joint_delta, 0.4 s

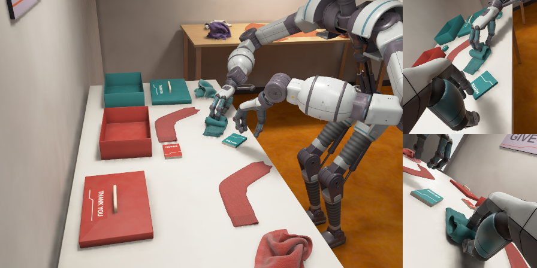R joints 65 57 -71 118 6 -26 56, 658 -87 27, 38 30 -88, 69 54 48, 17, tips 22 42 151, 30 78 153, 6 81 153. L joints 75 61 -58 113 83 -57 -20, 640 209 102, 1 -1 -100, -46 89 -1, 41, tips 21 -28 154, 30 -88 155, 6 -89 155. Torso joints 462. Base. Camera 1267 1401 789, -29 -83 -47, -95 32 2

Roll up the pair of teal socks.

R464495531493442525531483t500505499i500495499m500496500 L500500500500500500500501t500500500i500501500m500500500 B500500500
